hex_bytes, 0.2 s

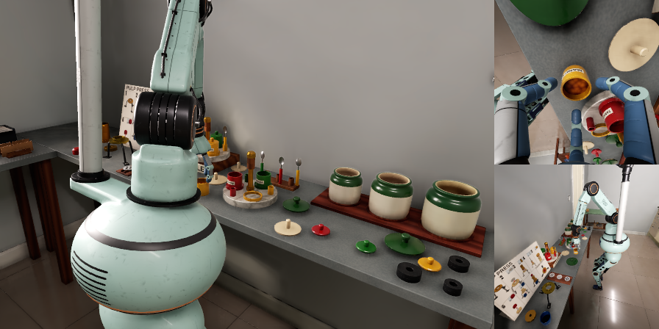R -152 494 1159, 12 99 -3, 97 -10 23, 67, tips 0 -41 146, 36 21 146, -36 20 147. Base. Camera 1322, 1 36 93, 100 -2 0

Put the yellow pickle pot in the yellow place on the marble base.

80A7EF8BC800800800865800800800800800800800800800800800800
